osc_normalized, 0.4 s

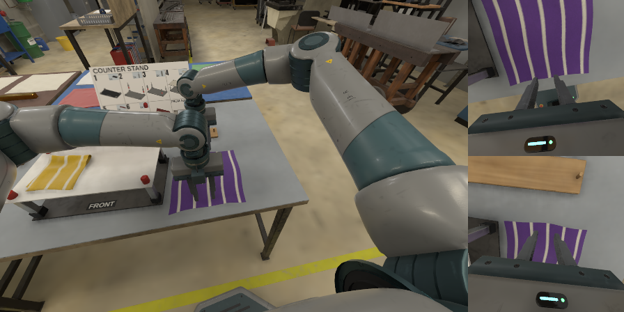R 679 -73 56, -1 -1 -100, -17 -99 1, 42. L 455 -35 56, 0 0 -100, -17 -99 0, 41. Base. Camera 133 -26 555, 66 -22 -72, -31 -95 0

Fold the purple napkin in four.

[0.019, -0.018, -0.209, 0.000, 0.000, 0.009, 0.34, 0.034, -0.034, -0.213, 0.000, 0.001, 0.007, 0.35, 0.000, 0.000, 0.000]
